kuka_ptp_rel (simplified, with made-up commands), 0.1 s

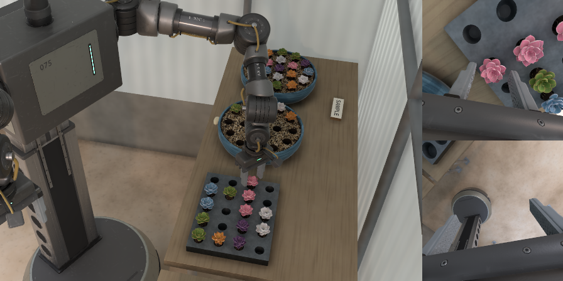R joints -28 142 35 97 -77 43 131, 482 -410 485, 0 0 -100, 0 -100 0, 110. L joints 85 38 -115 89 -62 -3 124, 527 325 65, 0 0 -100, -30 -95 0, 51. Torso joints 819. Base. Camera 1128 -640 1289, -45 57 -69, 77 64 2

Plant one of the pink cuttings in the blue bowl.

R: PTP_REL {A1 0.01, A2 0.02, A3 0.04, A4 0.04, A5 -0.01, A6 0.00, A7 0.06}
L: PTP_REL {A1 -0.31, A2 -0.09, A3 -0.03, A4 -0.38, A5 0.21, A6 -0.01, A7 -0.24}
L: GRIP(49.2)
